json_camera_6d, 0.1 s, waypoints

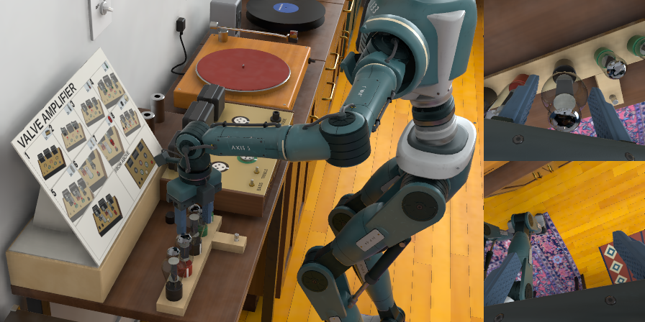R 379 -504 2192, -4 83 55, 41 -49 77, 110. L -101 132 1584, -4 83 55, 72 -36 59, 59. Base. Camera 1848, 4 -83 -55
{"right": {"position": [0.379, -0.504, 2.192], "rotation": [-0.912, -0.257, 0.319, 0.408, -0.491, 0.770], "gripper": 0.110}, "left": {"position": [-0.101, 0.132, 1.584], "rotation": [-0.691, -0.423, 0.587, 0.722, -0.358, 0.592], "gripper": 0.059}, "base": [0.000, 0.000, 0.000]}

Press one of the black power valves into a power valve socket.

{"right": {"position": [0.379, -0.503, 2.192], "rotation": [-0.912, -0.257, 0.319, 0.407, -0.491, 0.770], "gripper": 0.110}, "left": {"position": [-0.101, 0.132, 1.585], "rotation": [-0.690, -0.423, 0.587, 0.722, -0.358, 0.592], "gripper": 0.019}, "base": [-0.001, 0.000, 0.001]}
